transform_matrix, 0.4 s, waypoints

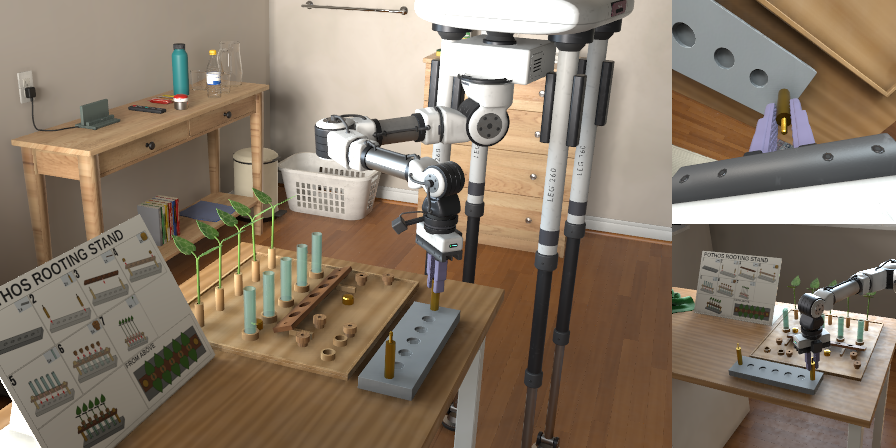R 639 84 86, 0 0 -100, -59 -81 0, 16. Base. Camera 2021 689 775, -80 -49 -35, -53 85 2
matrix: 0.809 -0.587 0.001 0.639 -0.587 -0.809 -0.003 0.084 0.003 0.002 -1.000 0.086; gripper: 0.016
base: 0.000 0.000 0.000

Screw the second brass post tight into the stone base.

matrix: 0.008 -1.000 0.006 0.639 -1.000 -0.008 0.003 0.085 -0.003 -0.006 -1.000 0.086; gripper: 0.000
